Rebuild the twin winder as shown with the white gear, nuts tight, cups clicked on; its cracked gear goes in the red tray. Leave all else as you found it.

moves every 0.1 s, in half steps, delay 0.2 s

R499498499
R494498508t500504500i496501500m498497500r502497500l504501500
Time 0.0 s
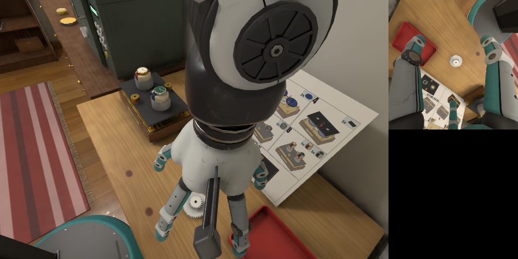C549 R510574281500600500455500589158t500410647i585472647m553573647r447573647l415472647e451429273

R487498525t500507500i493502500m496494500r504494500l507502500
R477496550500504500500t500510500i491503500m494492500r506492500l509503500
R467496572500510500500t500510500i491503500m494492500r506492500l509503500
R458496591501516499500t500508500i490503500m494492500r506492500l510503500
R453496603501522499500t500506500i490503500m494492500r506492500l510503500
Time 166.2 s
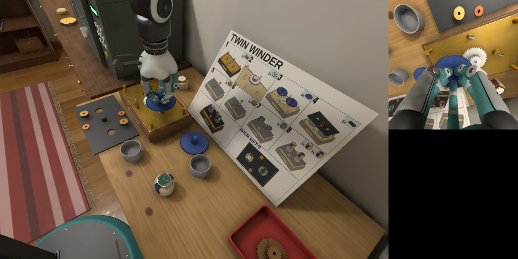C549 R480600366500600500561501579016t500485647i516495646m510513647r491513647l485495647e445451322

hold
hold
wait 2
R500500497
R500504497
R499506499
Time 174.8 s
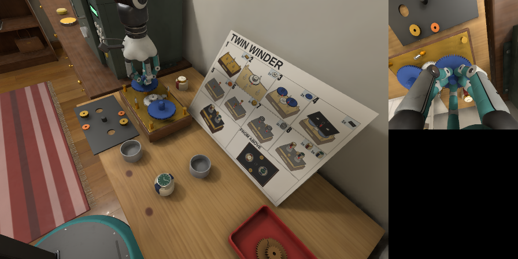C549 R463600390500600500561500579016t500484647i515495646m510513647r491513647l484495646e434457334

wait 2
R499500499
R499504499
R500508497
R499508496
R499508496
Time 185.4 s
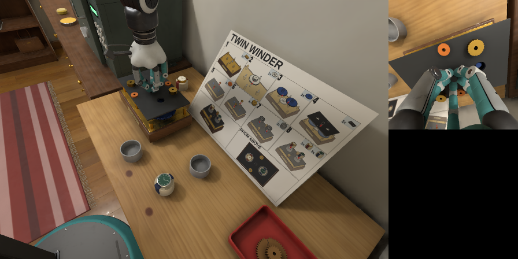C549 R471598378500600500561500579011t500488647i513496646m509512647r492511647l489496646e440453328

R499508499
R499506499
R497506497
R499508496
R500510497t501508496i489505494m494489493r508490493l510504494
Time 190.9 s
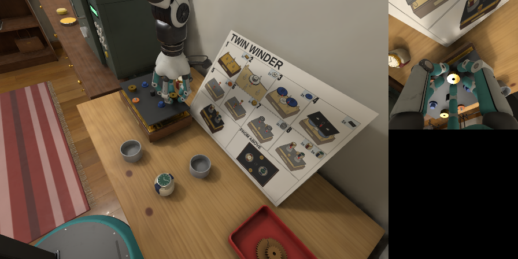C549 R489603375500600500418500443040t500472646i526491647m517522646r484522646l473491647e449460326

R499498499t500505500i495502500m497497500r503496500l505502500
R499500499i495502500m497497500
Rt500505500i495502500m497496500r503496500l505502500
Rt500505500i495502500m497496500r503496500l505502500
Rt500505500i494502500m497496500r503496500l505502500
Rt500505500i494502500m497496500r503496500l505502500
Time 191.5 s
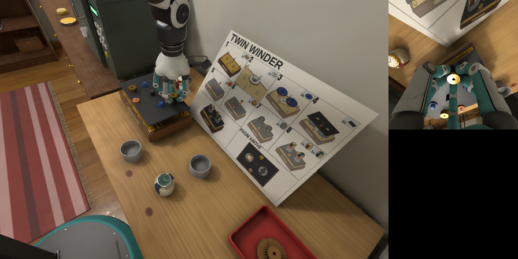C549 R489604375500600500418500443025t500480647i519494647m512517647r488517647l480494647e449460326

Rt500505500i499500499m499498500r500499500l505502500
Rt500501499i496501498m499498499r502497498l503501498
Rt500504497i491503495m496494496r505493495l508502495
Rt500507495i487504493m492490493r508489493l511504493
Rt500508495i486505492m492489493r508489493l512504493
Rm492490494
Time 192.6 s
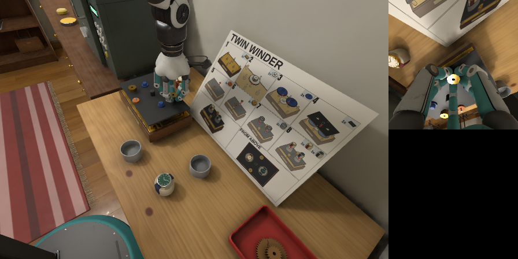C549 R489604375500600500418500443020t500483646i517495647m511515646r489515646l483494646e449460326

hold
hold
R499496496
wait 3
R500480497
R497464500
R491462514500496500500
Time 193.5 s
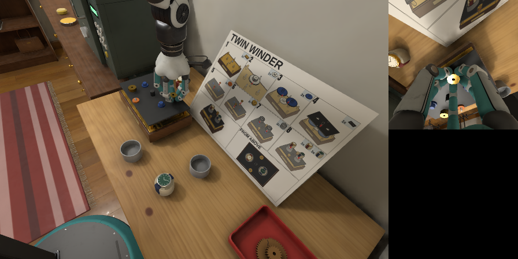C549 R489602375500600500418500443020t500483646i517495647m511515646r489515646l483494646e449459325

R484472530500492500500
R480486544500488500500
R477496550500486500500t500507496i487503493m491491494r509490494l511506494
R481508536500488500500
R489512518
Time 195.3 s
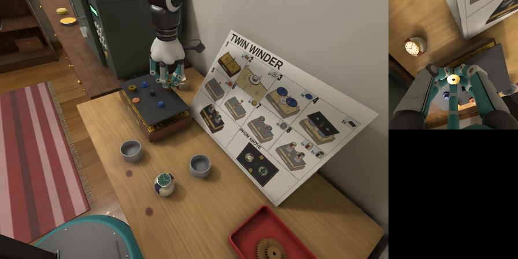C549 R485600387500600500425500434020t500484646i516495647m511515646r489516647l483495646e445462330

R500504497
R499498499
hold
hold
R499498496
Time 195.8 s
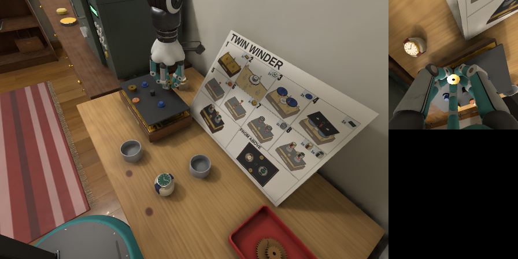C549 R485601388500600500424500434020t500483646i516495647m511515646r489515647l483495646e445463331

hold
hold
R493488495
R486480496
R478478496
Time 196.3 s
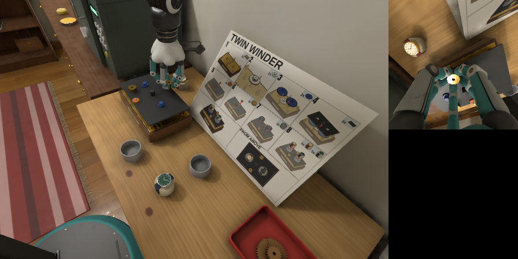C549 R484600387500600500424500434020t500483646i516495647m511515646r489515647l483494646e445462330

R472480496
R472482496
R476484494
R485490495
hold
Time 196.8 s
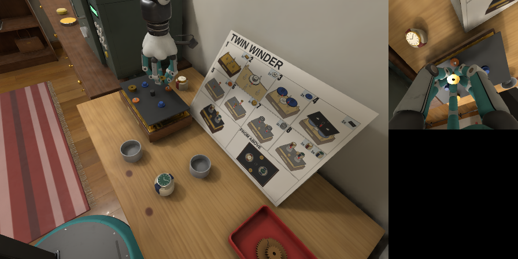C549 R477595386500600500424500434020t500483646i516495647m511515646r489515647l483494646e441456329

hold
hold
hold
R516502499
R531510499
R534516499i488503494m490491493r509489493
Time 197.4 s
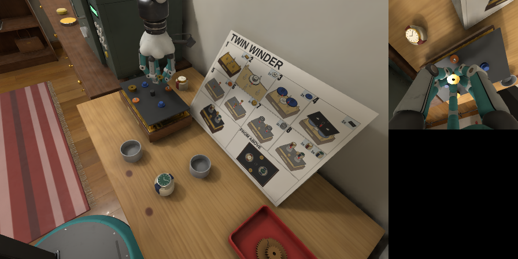C549 R479596387500600500425500434020t500483646i516495647m511515646r489515647l483494646e441456329

R526520499
R513512499
hold
R500496497
hold
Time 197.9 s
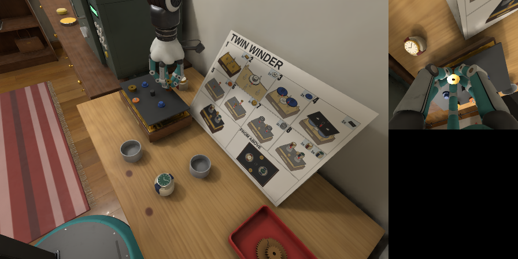C549 R484599387500600500425500434020t500483646i516495647m511515646r489515647l483494646e445461330

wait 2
R499498499
R499500499
R501504499
R500506497
R500508497
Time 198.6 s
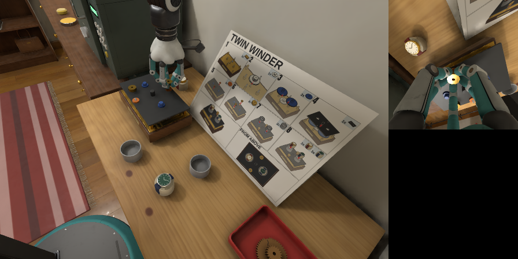C549 R484600387500600500425500434020t500483646i516495647m511515646r489515647l483494646e445462330

R499508499
R499498499
hold
hold
R499498496
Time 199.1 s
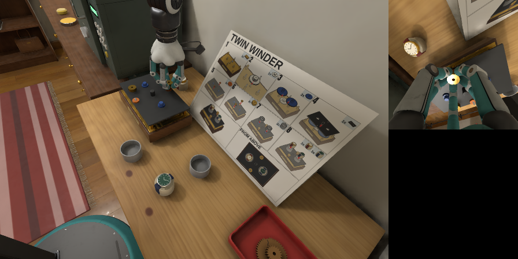C549 R485601387500600500424500434020t500483646i516495647m511515646r489515647l483494646e445463331

hold
hold
Rt500507497m490490493r510488492l512507493
Rt500510495i483505491m488486490r512485489l516508490
R499500499m487486489r513484488
Rt500511494i483505490
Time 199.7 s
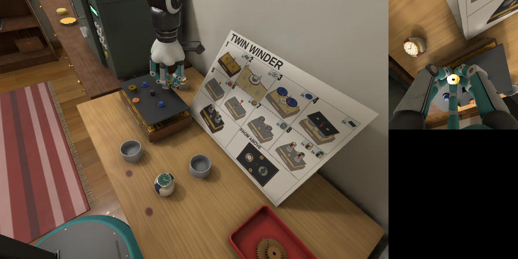C549 R485601387500600500425500434020t500483646i516495647m511515646r489515647l483494646e445462331

hold
R499502496
R499500499
R499498499
R500498497
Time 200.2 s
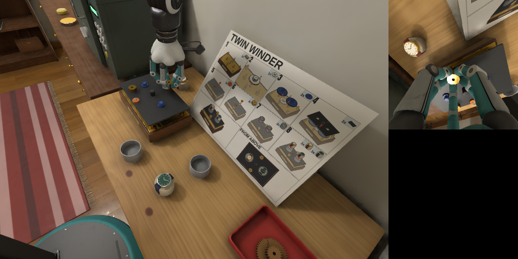C549 R485601388500600500424500434019t500483646i516495647m511515646r489515646l483494646e445462331

R500496494
R497494497
R497496497
R497500497
R499502496
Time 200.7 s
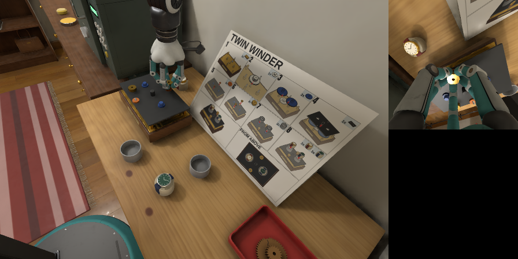C549 R484600387500600500424500434019t500483646i516495647m511515646r489515646l483494646e445462330

R499502499
hold
R500502497
R500500497
R497498500
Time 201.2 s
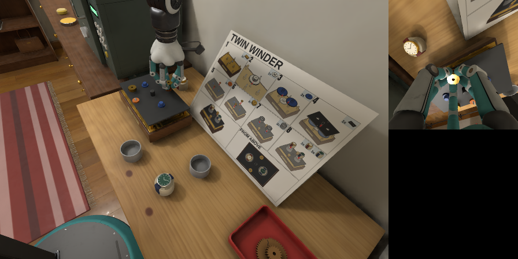C549 R484601387500600500425500434019t500483646i516495647m511515646r489515646l483494646e445462331

Rl516509490
R499496501
R503496500
hold
R500500497
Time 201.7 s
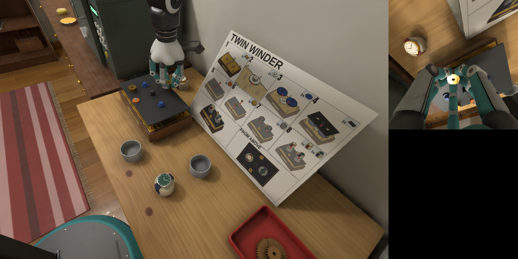C549 R485601388500600500425500434019t500483646i516495647m511515646r489515646l483495646e445463331

R499500499
R499502499
R497502497
hold
R500500494
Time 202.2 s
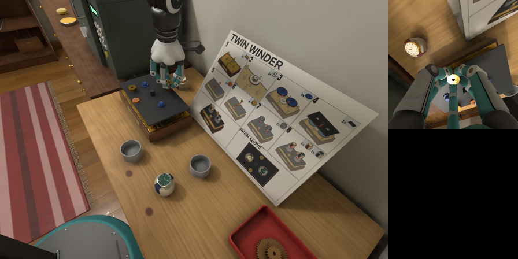C549 R485601388500600500424500434019t500483646i516495647m511515646r489515646l483495646e445463331

R500498494
R500498494
R500496494
R500494492
R500498494
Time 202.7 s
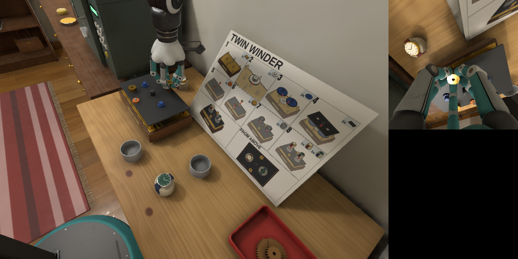C549 R485601387500600500425500434019t500483646i516495647m511515646r489515646l483495646e445462330

R500502497
Ri483504491m486488490r512484489
R499502499
hold
R497500497
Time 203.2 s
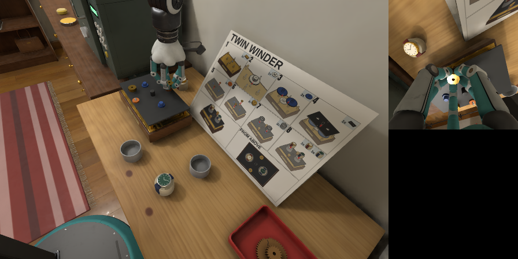C549 R485601387500600500424500434019t500483646i516495647m511515646r489515646l483495646e445463330

R495498497
hold
R497496497
R496496496
R496498496
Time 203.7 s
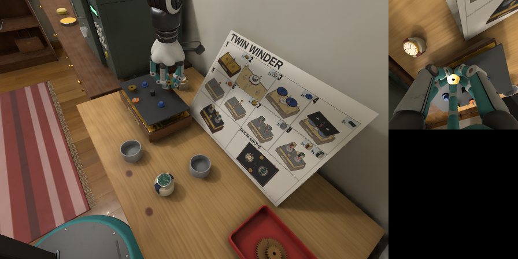C549 R485601387500600500425500434019t500483646i516495647m511515646r489515646l483495646e445462330

R497500497
R499502499
hold
R500502497
hold
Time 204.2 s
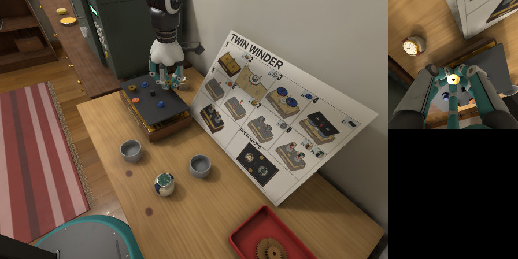C549 R484601387500600500424500434019t500484646i516495647m511515646r489515646l483495646e445462330

R497498500
hold
hold
R499496499
R499496501
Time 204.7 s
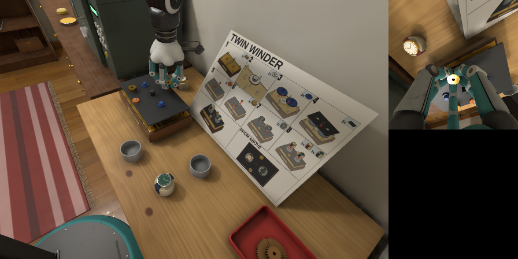C549 R484601387500600500424500434019t500484646i516495647m510515646r489515646l483495646e445462331

R499496501
R500494500
hold
R500498497
R499502499
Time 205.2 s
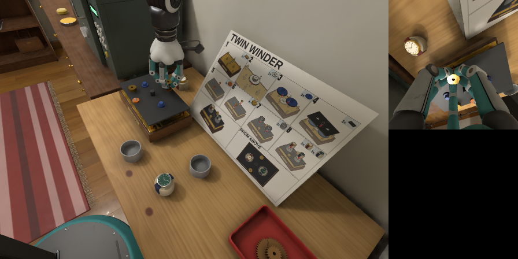C549 R484600388500600500425500434019t500484646i516495647m510515646r489515646l483495646e445462331

R499504499
hold
R499502496
hold
R500500497
R501498499
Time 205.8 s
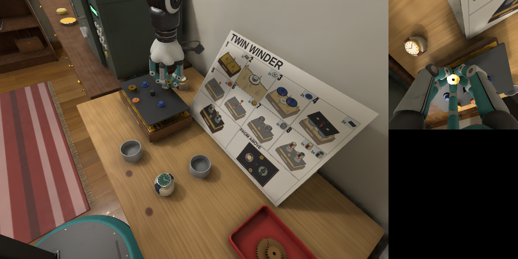C549 R484601388500600500425500434019t500484646i516495647m510515646r489515646l483495646e445463331

R502498496
R503496497
R503496497i483504490m488487490r513484488
R501498499
R500500497
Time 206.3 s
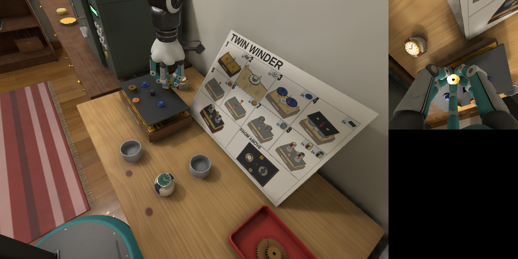C549 R485601388500600500425500434019t500484646i516495647m511515646r489515646l483495646e445463331

R497502497
hold
hold
hold
R499498496
R500498494
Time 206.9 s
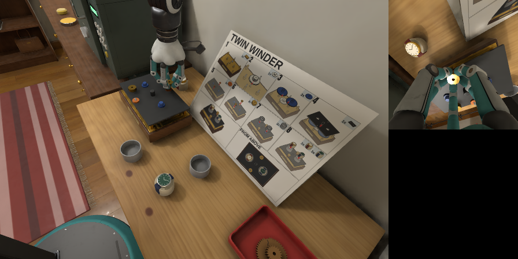C549 R485601388500600500424500434019t500483646i516495647m511515646r489515646l483495646e445463331

hold
R500496494
hold
R502498496
R501500499
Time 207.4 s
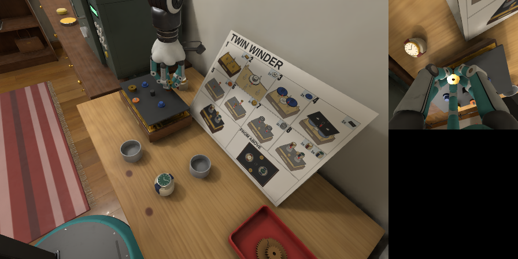C549 R485601387500600500425500434019t500483646i516495647m511515646r489515646l483495646e445463330

R500502497
hold
R499502499
R499500499
R499498496
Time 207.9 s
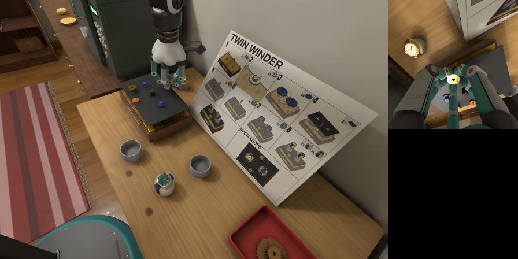C549 R485601388500600500424500434019t500484646i516495647m511515646r490515646l483495646e445463331

R498498494m487488490r512484488l517508489
hold
R498496494
R498496494
R499498496
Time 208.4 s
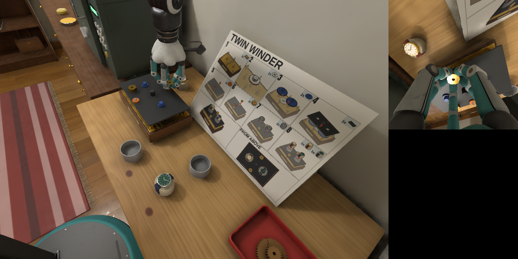C549 R485601387500600500424500434019t500483646i516495647m511515646r489515646l483495646e445462330

R499502496
R500502497
R500504497
R499502499
R497500497
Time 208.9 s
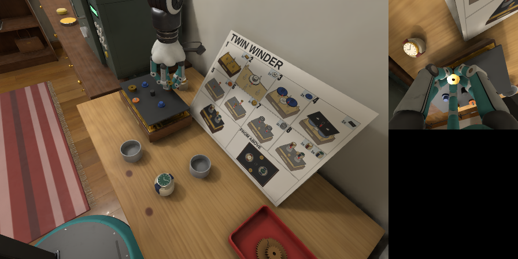C549 R485601387500600500425500434019t500483646i516495647m511515646r489515646l483495646e445463330

R499498496
hold
R499500496
R499502496
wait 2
R496500496
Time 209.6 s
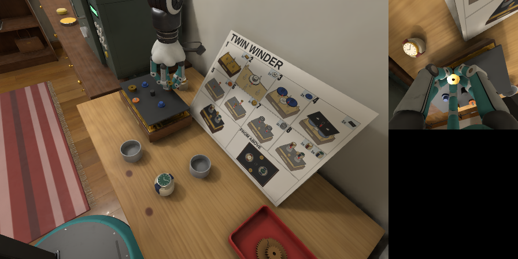C549 R485601387500600500424500434019t500483646i516495647m511515646r489515646l483494646e445462330

R493500495
R493500495
R493496495
R493496498
hold
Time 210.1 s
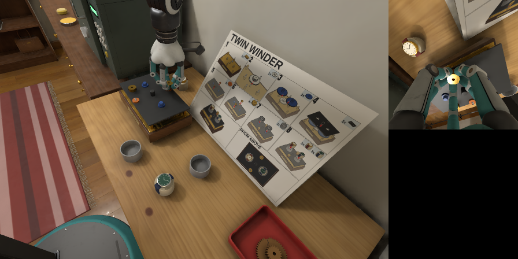C549 R484601386500600500424500434019t500483646i516495647m511515646r489515646l483494646e445462330

R499494501
hold
R499498499
R499502499
R499502499
